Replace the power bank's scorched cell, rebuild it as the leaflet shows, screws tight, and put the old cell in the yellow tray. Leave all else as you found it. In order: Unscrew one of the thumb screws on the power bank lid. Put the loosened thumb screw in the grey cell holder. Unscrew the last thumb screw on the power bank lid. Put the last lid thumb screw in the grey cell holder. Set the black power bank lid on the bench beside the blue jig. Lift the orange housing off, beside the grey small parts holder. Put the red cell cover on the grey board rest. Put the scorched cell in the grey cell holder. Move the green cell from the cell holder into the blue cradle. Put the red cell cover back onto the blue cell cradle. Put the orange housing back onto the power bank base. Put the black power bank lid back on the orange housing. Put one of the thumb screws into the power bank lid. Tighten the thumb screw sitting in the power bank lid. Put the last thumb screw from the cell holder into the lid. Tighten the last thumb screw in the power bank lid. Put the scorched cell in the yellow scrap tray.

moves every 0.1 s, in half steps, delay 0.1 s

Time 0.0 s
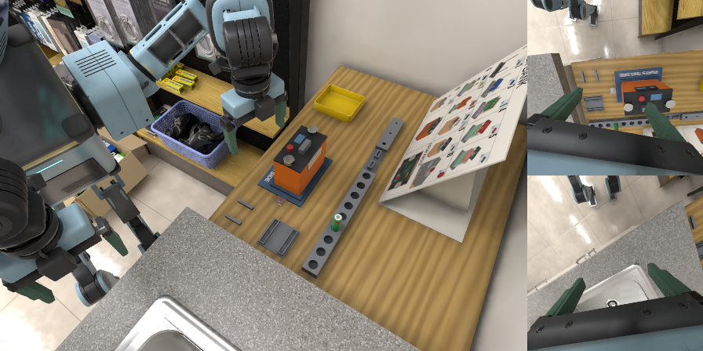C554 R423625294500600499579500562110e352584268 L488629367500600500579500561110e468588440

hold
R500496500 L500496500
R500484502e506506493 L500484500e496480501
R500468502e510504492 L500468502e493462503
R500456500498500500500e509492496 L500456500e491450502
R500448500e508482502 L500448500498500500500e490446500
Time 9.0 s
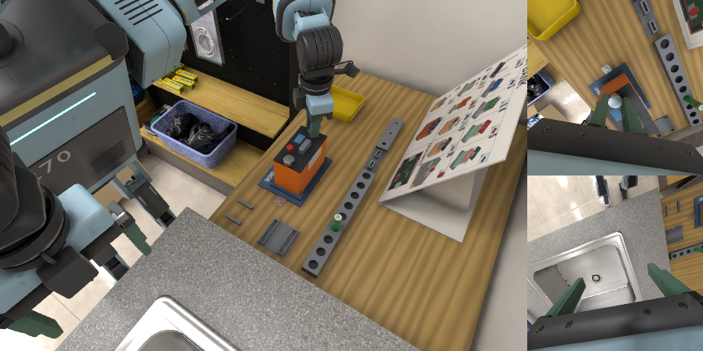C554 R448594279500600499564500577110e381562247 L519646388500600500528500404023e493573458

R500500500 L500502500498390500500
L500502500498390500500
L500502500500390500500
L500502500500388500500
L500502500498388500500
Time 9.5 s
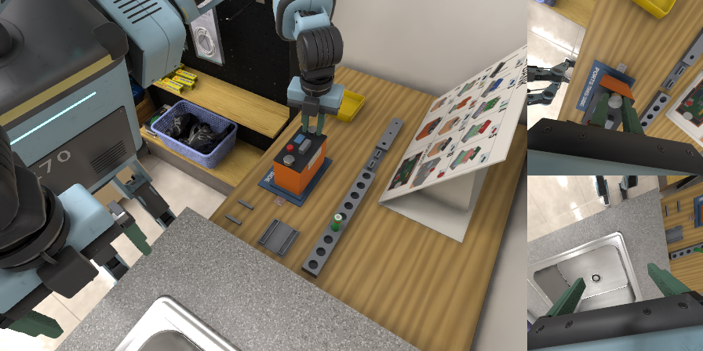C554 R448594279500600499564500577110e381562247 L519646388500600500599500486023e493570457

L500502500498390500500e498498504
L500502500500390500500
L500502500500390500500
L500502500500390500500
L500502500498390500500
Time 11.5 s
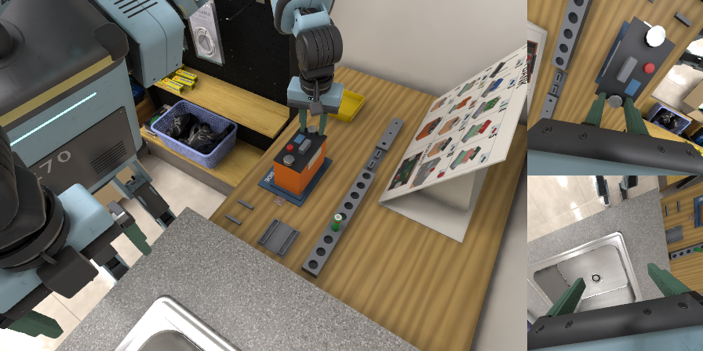C554 R448594279500600499564500577110e381562247 L519646388500600500409500541033e491561454

L500500500500618500500
L500500500500618500500
L500500500500618500500
L500500500500616500500
L500500500502616500500
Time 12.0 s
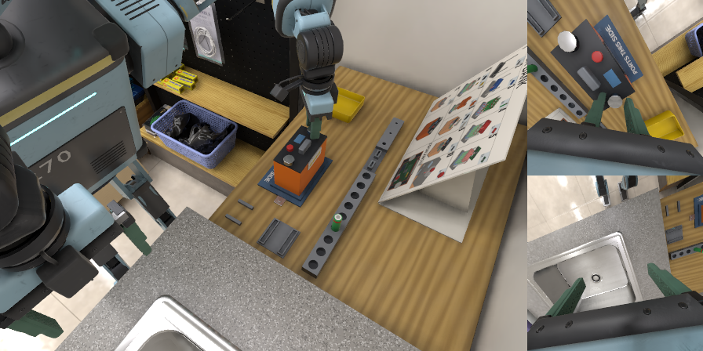C554 R448594279500600499564500577110e381562247 L519646388500600499496501600033e492566456

L500500500502618500500
L500500500500618500500
L500500500500618500500
L500502500500618498500
L500500500500618500500
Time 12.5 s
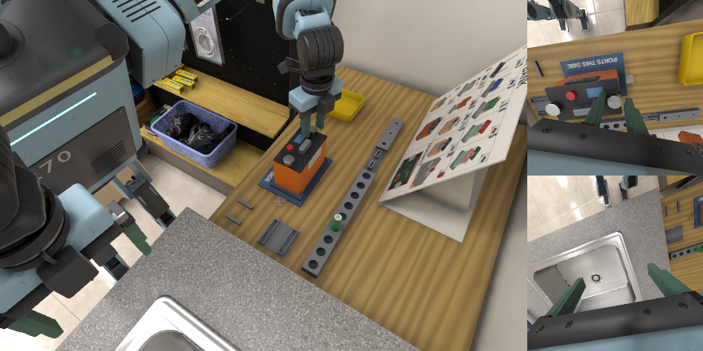C554 R448594279500600499564500577110e381562247 L519646388500600500593500538033e493570457

L500500500500618500500
L500500500500618500500
L500500500500618498500
L500500500500618498500
L500502500502618500500
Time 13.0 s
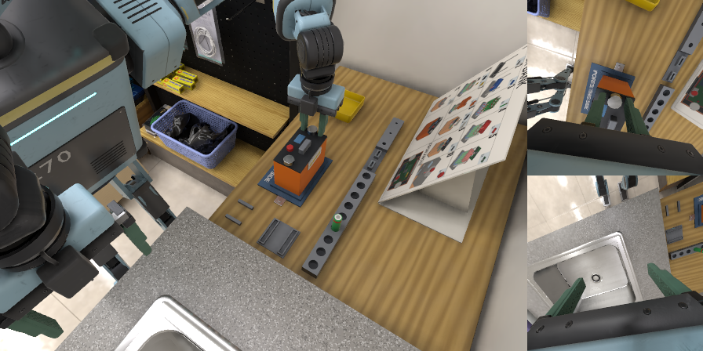C554 R448594279500600499564500577110e381562247 L519646388500600499582500443033e493571458

L500500500502618500500
L500498500500618500500
L500500500500618500500
L500502500500616500500e502512504
L500500500500610500500
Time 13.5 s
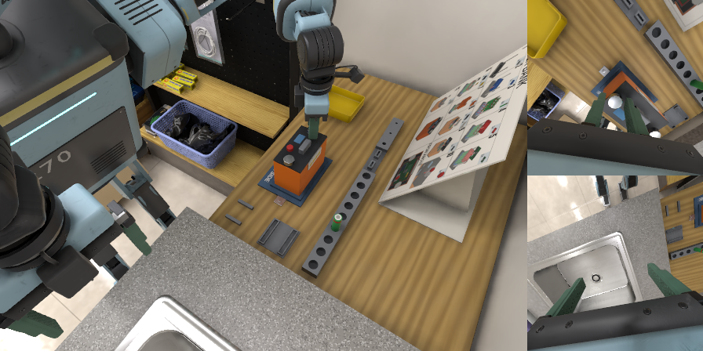C554 R448594279500600499564500577110e381562247 L519646388500600500474500403033e493573458

L500500500500584500500
L500500500500552500479
L500500500500526500500
L500500500500512500500
hold
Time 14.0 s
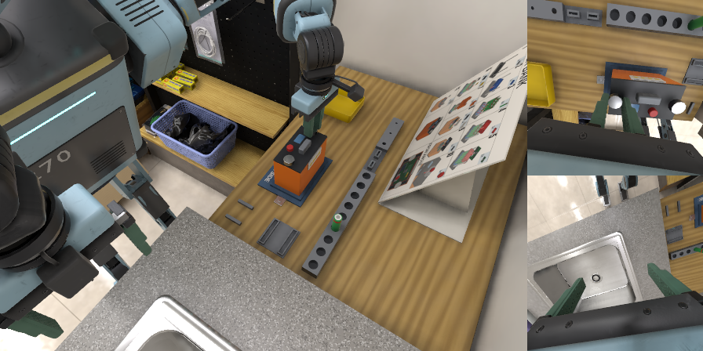C554 R448594279500600499564500577110e381561247 L519646388500600500434500425023e493574459

hold
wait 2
L500500500500450500500
L500500500500402500500
L500500500500384500500
L500500500500382500500
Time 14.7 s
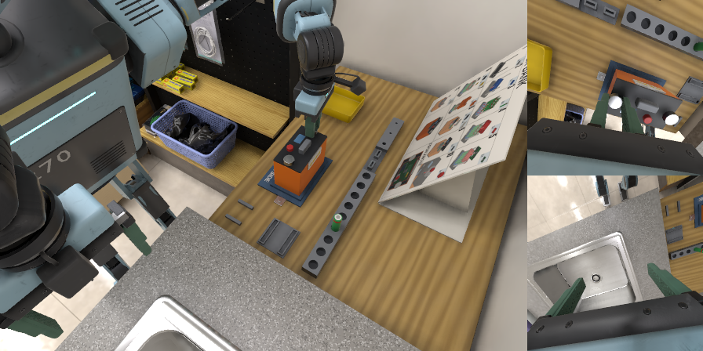C554 R448594279500600499564500577110e381561247 L519646388500600500464500407023e493573458

L500500500500382500500e500500500
L500500500500382500500
L500500500500382500500
L500500500500380500500
L500500500500380500500
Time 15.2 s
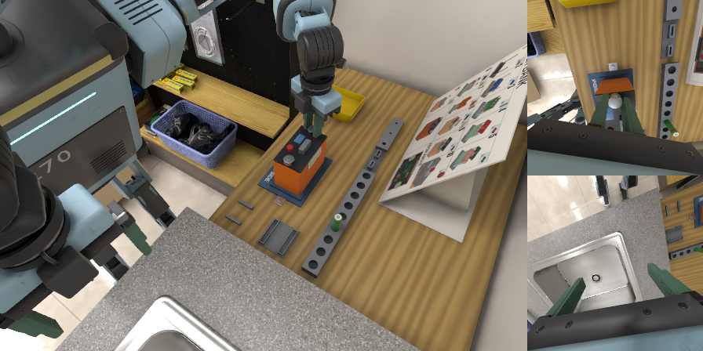C554 R448594279500600499564500577110e381562247 L519646388500600500568500426023e493572458

L500500500500382500500
L500500500500382500500
L500500500500382500500e500498500
L500500500500382500500
L500500500498380500500
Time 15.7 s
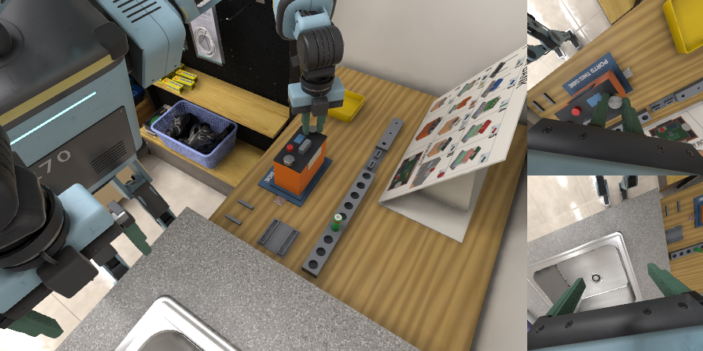C554 R448594279500600499564500577110e381561247 L519646388500600500596500528023e493570457

L500500500498380500500
L500500500500382500500
L500500500500382500500
L500500500500382500500
L500500500500382500500
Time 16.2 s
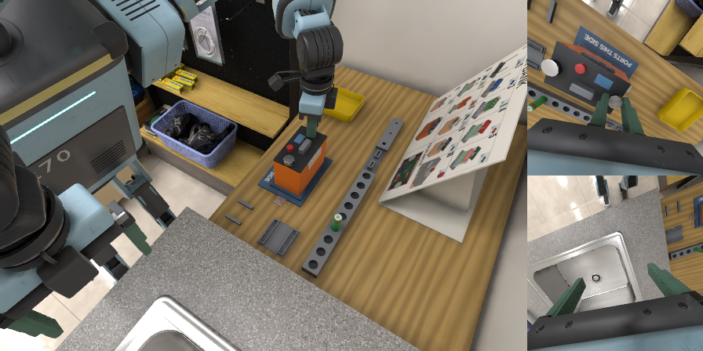C554 R448594279500600499564500577110e381561247 L519646388500600500505500600023e493566456

L500500500498382500500
L500500500498382500500
L500500500498380500500
L500500500498380500500
L500500500498388500500e496490496
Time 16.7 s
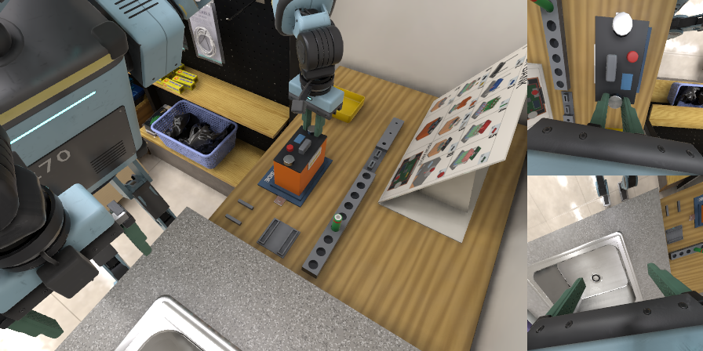C554 R448594279500600499564500577110e381561247 L519646388500600500412500548023e492561454

L500500500500418500500
L500500500500458500510
L500500500500526500500
L500500500500586500500
L500500500500612498500
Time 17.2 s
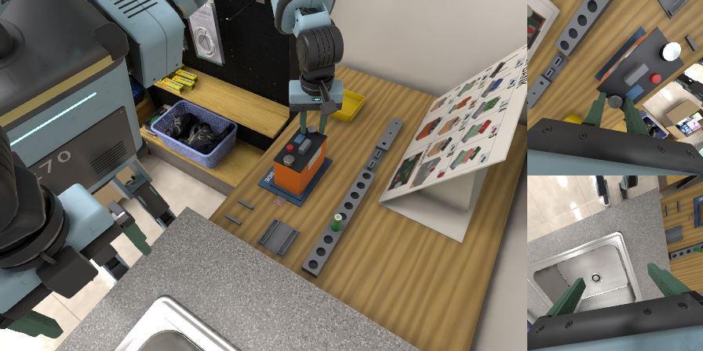C554 R448594279500600499564500577110e381562247 L519646388500600500401500511033e492561454

L502500500500618498500
L500500500502618500500
L500500500502618500500
L500500500500618500500
L500500502500618500500
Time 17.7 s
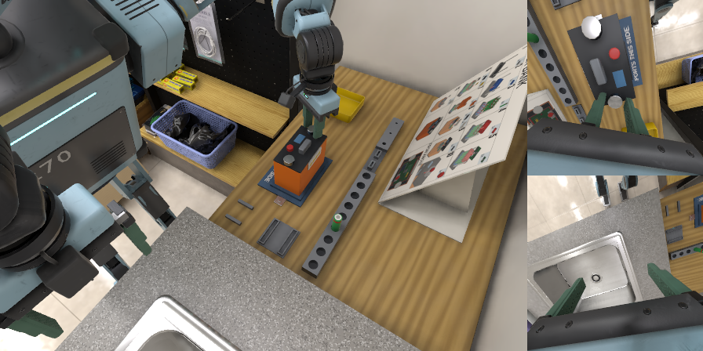C554 R448594279500600499564500577110e381562247 L519646388500600500464500593033e492566456

L500500500500618500500
L500502500502618500500
L500500500502618500500
L500500500500618500500
L500500500500616500500
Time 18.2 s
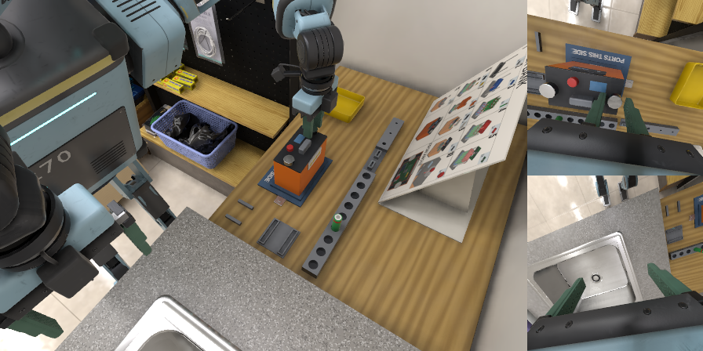C554 R448594279500600499564500577110e381562247 L519646388500600500568500574033e493569457

L500500500500616500500
L500500500500618500500
L500500500500618498500
L500500500500618498500
L500500500500618500500
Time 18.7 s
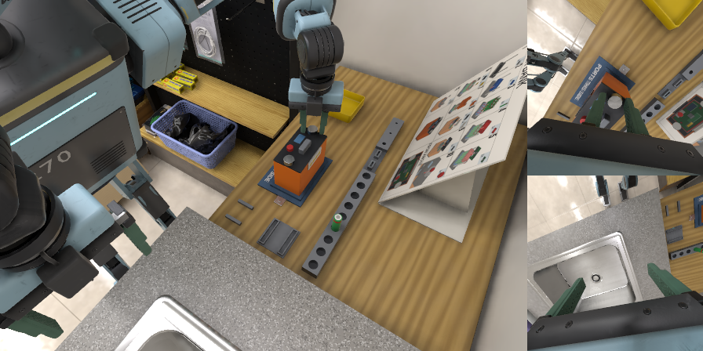C554 R448594279500600499564500577110e381562247 L519646388500600500593500462033e493572458

L500500500502618500500
L500500500500618500500
L500500500500618500500
L500500500500618500500
L500500500500618498500
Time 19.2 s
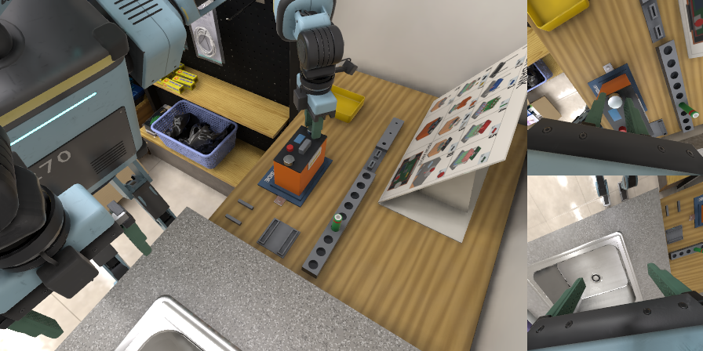C554 R448594279500600499564500577110e381562247 L519646388500600500507500400033e493573458

L500500500500612498500e502514502
L500500500500582500500
L500500500500550500480
L500500500500526500500
L500500500500512500500
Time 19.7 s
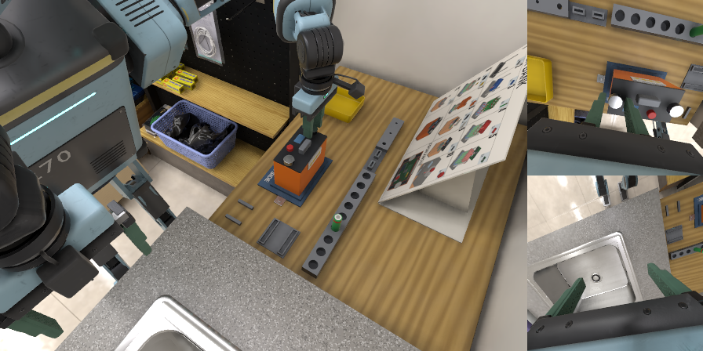C554 R448594279500600499564500577110e381562247 L519646388500600500436500423024e493575459

L500500500500504500500
L500500500500502500500
hold
hold
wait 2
L500500500500450500500
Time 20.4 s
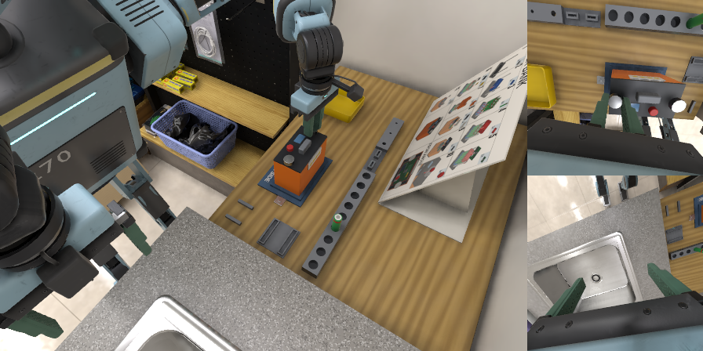C554 R448594279500600499564500577110e381562247 L519646388500600500433500426023e493575459

L500500500500400500500
L500500500500384500500
L500500500500382500500
L500500500498382500500
L500500500498382500500
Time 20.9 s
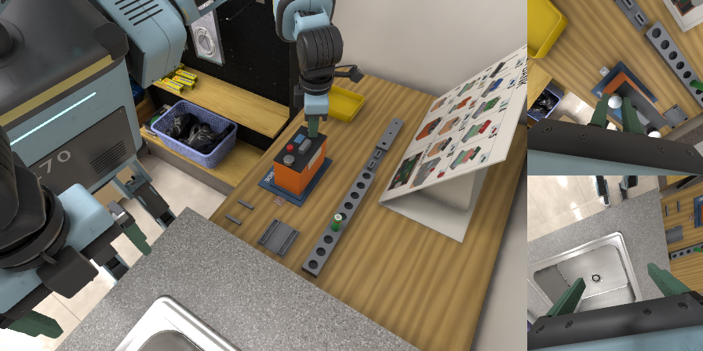C554 R448594279500600499564500577110e381562247 L519646388500600500507500400023e493573458

L500500500498380500500e500500500
L500500500498380502500
L500500500498382502500
L500500500500382500500
L500500500500382500500
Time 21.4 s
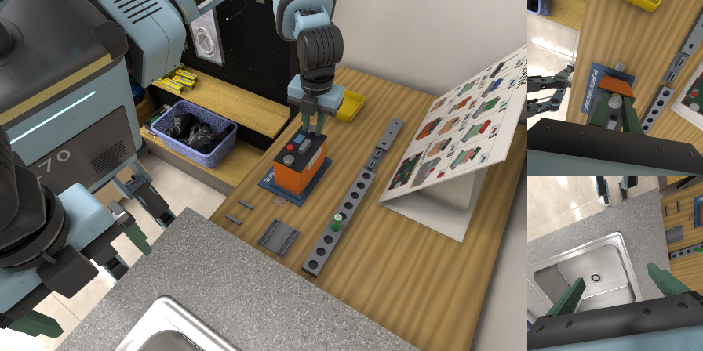C554 R448594279500600499564500577110e381561247 L519646388500600499593500463023e493572458

L500500500500382500500
L500500500500382500500e500496496
L500500500500382500500
L500500500500380500500
L500500500500380500500
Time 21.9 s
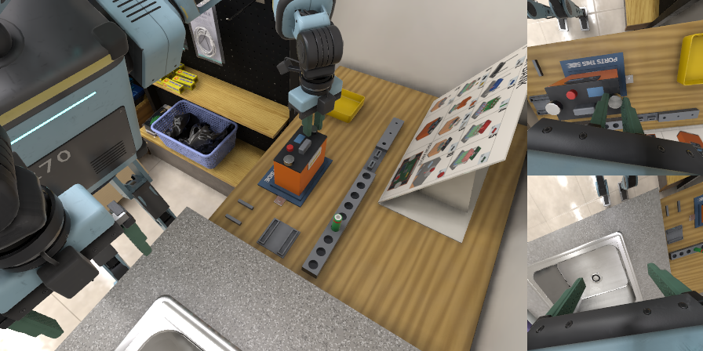C554 R448594279500600499564500577110e381561247 L519646388500600500566500575023e493569457

L500500500498382500500
L500500500498382500500
L500500500498382500500
L500500500498382500500
L500500500498380500500
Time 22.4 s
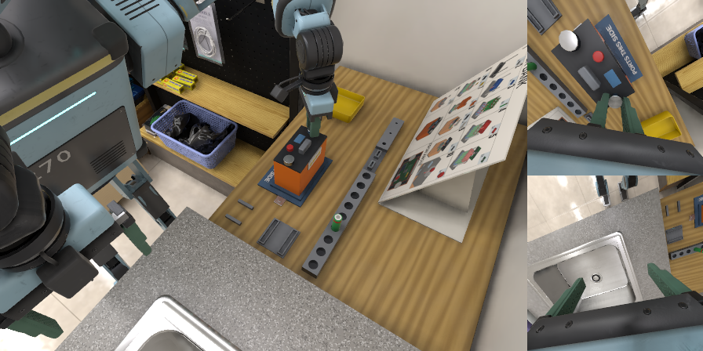C554 R448594279500600499564500577110e381561247 L519646388500600500462500593023e492565455

L500500500498380500500
L500500500498382500500e498492496
L500500500498388500500
L500500500498416500500
L500500500500458500510
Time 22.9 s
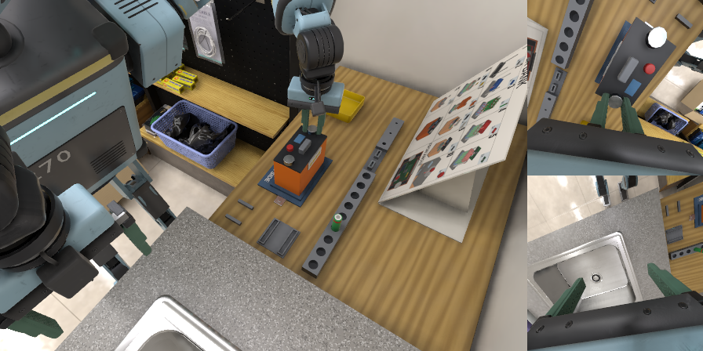C554 R448594279500600499564500577110e381561247 L519646388500600500402500519023e492562454

L500500500500526498500
L502500500500586498500
L500500500500612500500
L500500500502618500500
L500500500502618500500
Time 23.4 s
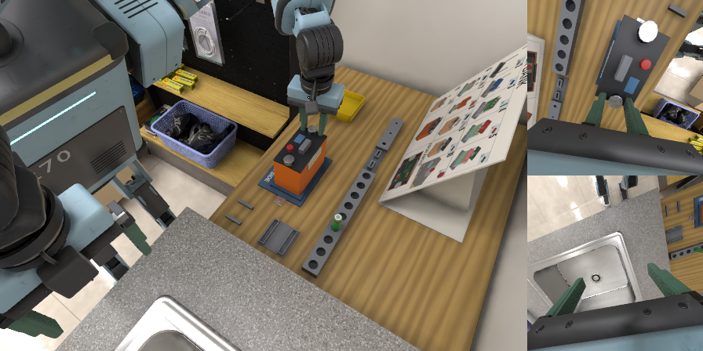C554 R448594279500600499564500577110e381561247 L519646388500600500414500551033e492563455

L500500500500618500500
L500502500500618500500
L500500500500618500500
L500500500500618500500
L500500500500618500500
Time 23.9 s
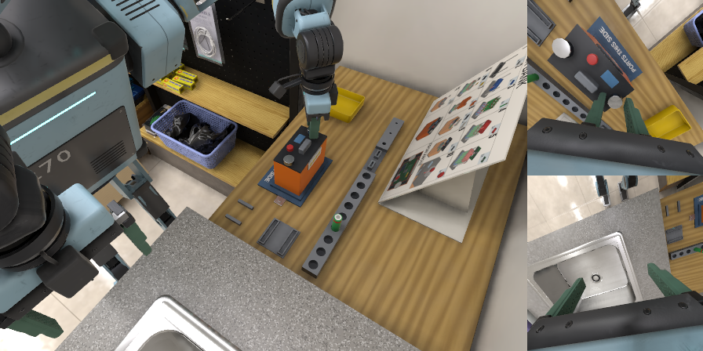C554 R448594279500600499564500577110e381561247 L519646388500600500508500600033e492567457

L500500500502618500500
L500500500502616498500
L500500500500618498500
L500500500500618500500
L500500500500618500500
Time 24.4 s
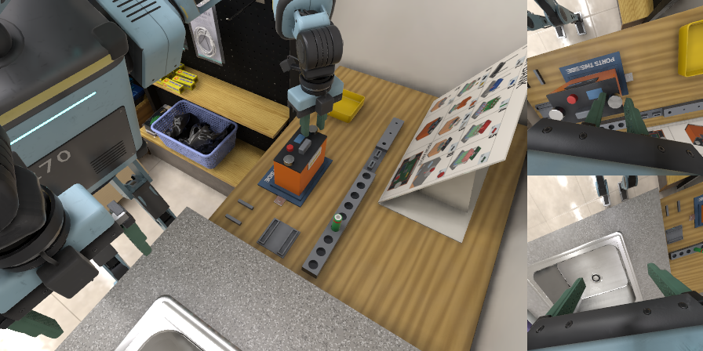C554 R448594279500600499564500577110e381561247 L519646388500600500593500538033e493570458

L500500500500618500500
L500500500502618500500
L500500500502618500500
L500500500500618500500e502512502
L500500500500618500500
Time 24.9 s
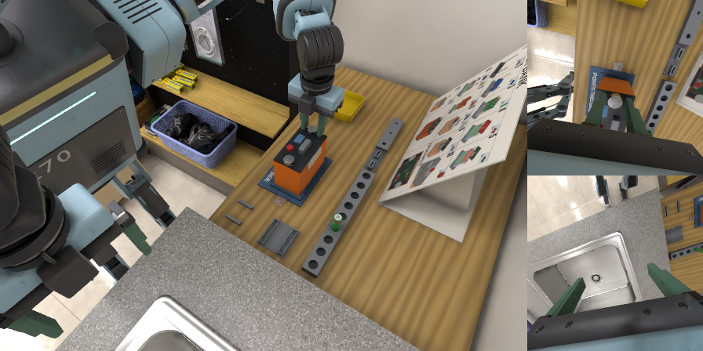C554 R448594279500600499564500577110e381561247 L519646388500600500575500434033e493571458

L500502500500616500500
L500500498500618500500
L500500500500618500500
L500500500500612500500
L500500500500584500500
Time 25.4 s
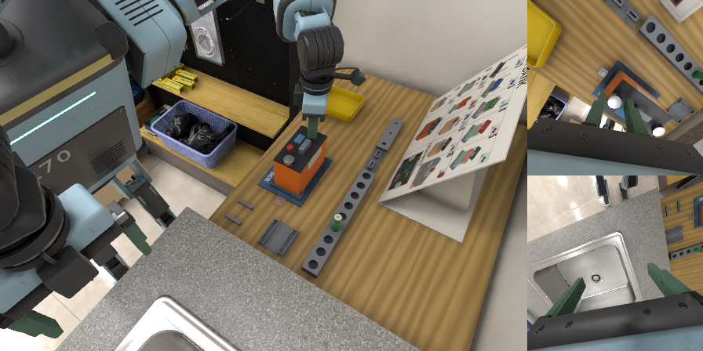C554 R448594279500600499564500577110e381561247 L519646388500600500474500403033e493573458

L500500500500550500480
L500500500500526500500
L500500500500512500500
hold
hold
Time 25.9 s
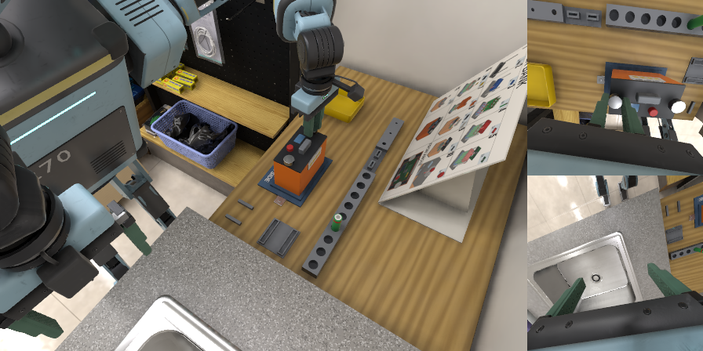C554 R448594279500600499564500577110e381561247 L519646388500600500433500425023e493574458

hold
hold
L500500500498452500500
L500500500498402500500e497504506
L500500500500384500500
L500500500500382500500
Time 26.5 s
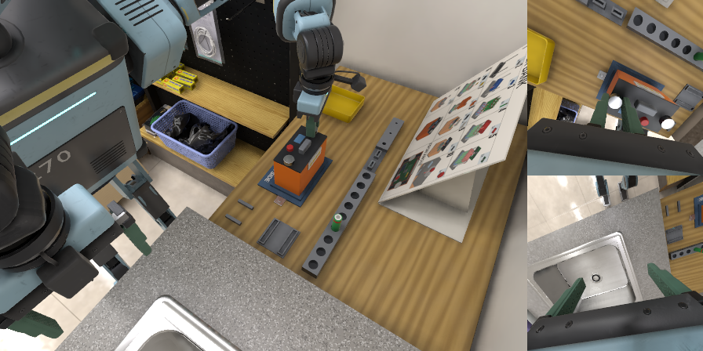C554 R448594279500600499564500577110e381562247 L519646388500600500474500403023e493574459

L500500500498380500500
L500500500498380500500
L500500500500382500500e500500502
L500500500498382500500
L500500500498382500500
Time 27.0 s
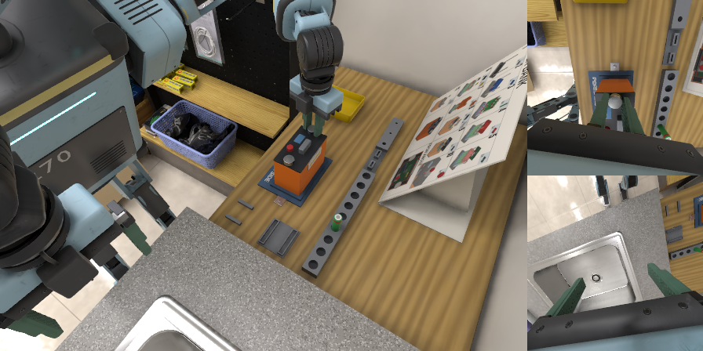C554 R448594279500600499564500577110e381561247 L519646388500600500582500443023e493572458

L500500500500382500500
L500500500500382500500
L500500500500382500500
L500500500498382500500
L500500500498380500500
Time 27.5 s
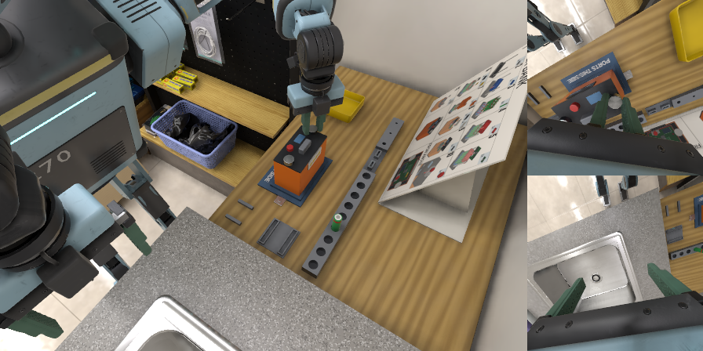C554 R448594279500600499564500577110e381561247 L519646388500600500592500539023e493570457

L500500500500380500500
L500500500500382500500e500494496
L500500500500382500500
L500500500498382500500
L502500500498382500500
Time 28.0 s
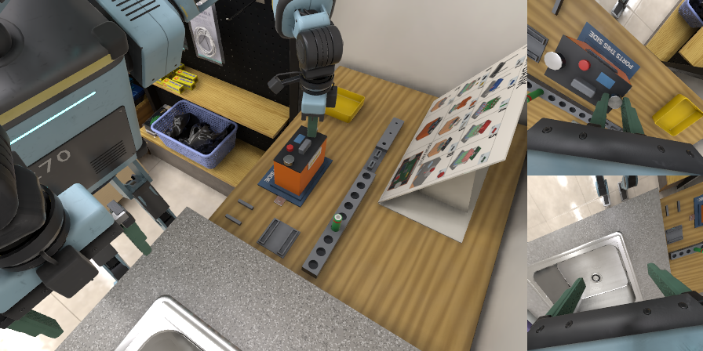C554 R448594279500600499564500577110e381561247 L519646388500600500505500600023e493568457

L502500500498380500500
L502500500498380500500
L502500500498382500500
L502500500498382500500
L502500500498388500500
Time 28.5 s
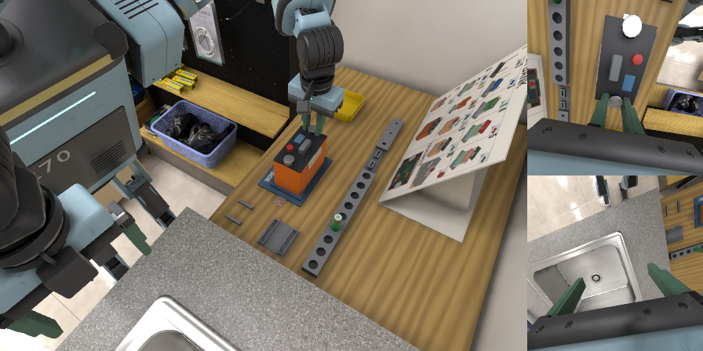C554 R448594279500600499564500577110e381561247 L519646388499600500413499549023e492564455

L500500500500416500500
L500500500500458498510
L500500500500526498500
L500500500500586500500
L500500500502612500500
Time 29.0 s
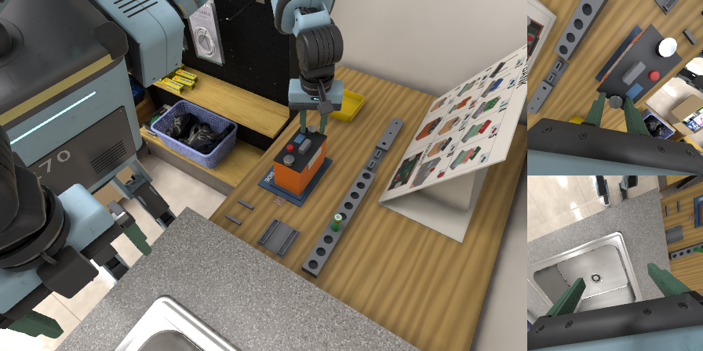C554 R448594279500600499564500577110e381561247 L519646388500600500405500531033e492562454

L500500500500618500500
L500500500500618500500
L500500500500618500500
L500500500500618500500
L500500500500618500500
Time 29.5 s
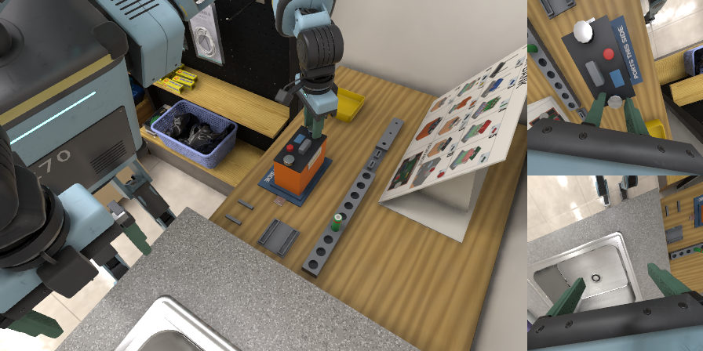C554 R448594279500600499564500577110e381561247 L519646388500600500474500597033e492566456

L500500500500618498500
L500500500500618498500
L500500500502618500500
L500500500502616500500
L500500500500616500500
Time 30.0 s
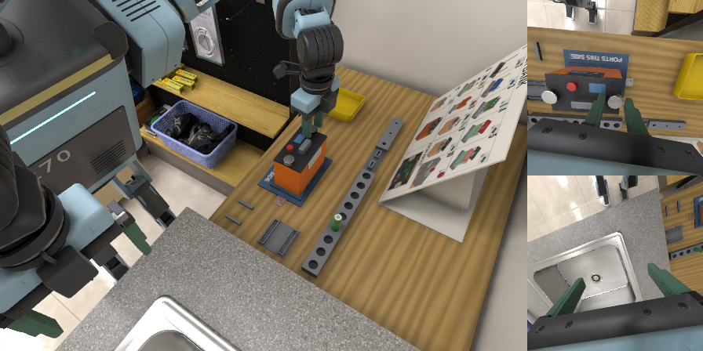C554 R448594279500600499564500577110e381561247 L519646388500600500582500557033e493569457

L500500500500618500500
L500500500500618500500
L500500500500618498500
L500502500500618498500e502516504
L500500500502618500500
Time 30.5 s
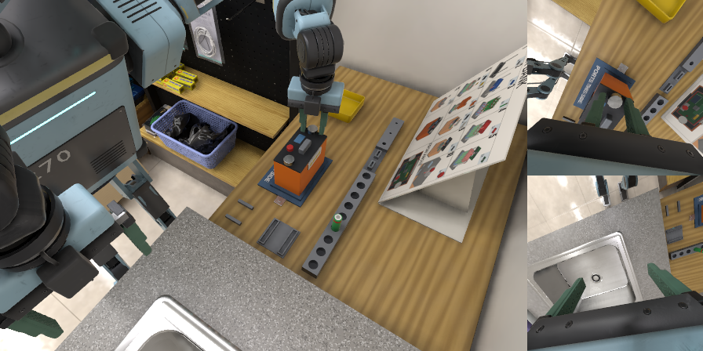C554 R448594279500600499564500577110e381561247 L519646388500600500588500452033e493572458

L500500500502618500500
L500500500500618500500
L500500500500618500500
L500500500500612500500
L500500500500582500500
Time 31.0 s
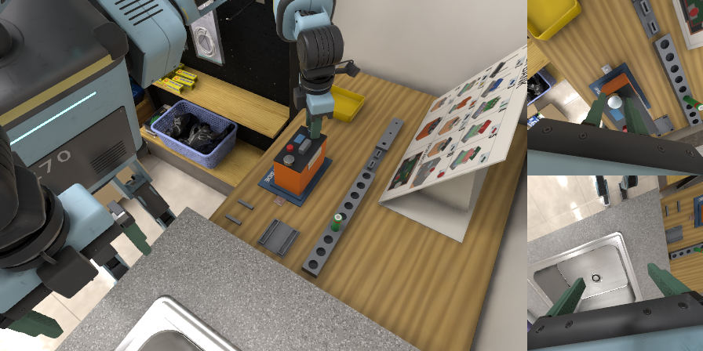C554 R448594279500600499564500577110e381561247 L519646388500600500498500400033e493573458

L500500500500550500479
L500500500500526500500
L500500500500512500500
hold
L500500500500502500500
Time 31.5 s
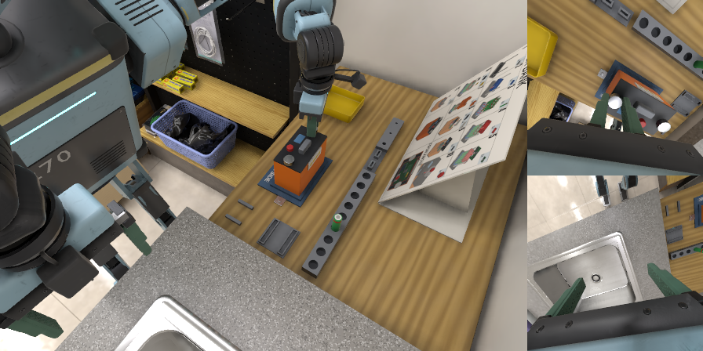C554 R448594279500600499564500577110e381561247 L519646388500600500472500404023e493573458

hold
hold
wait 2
L500500500500450500500
L500500500498400500500
L500500500498384500500e500504500
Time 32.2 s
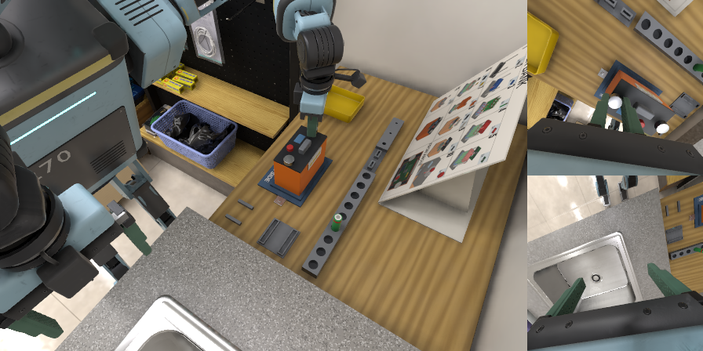C554 R448594279500600499564500577110e381562247 L519646388500600500486500401023e493573458

L500500500500382500500
L500500500500380500500
L500500500498382500500
L500500500498382500500
L500500500500382500500
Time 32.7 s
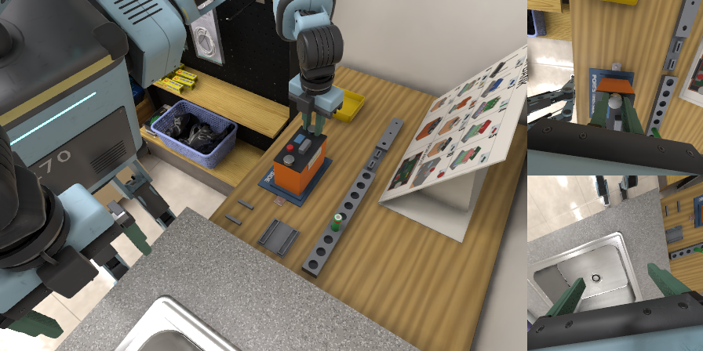C554 R448594279500600499564500577110e381562247 L519646388500600500582500443023e493572458

L500500500500380500500
L500500500500380500500e500498500
L500500500500382500500
L500500500498382500500
L500500500498382500500
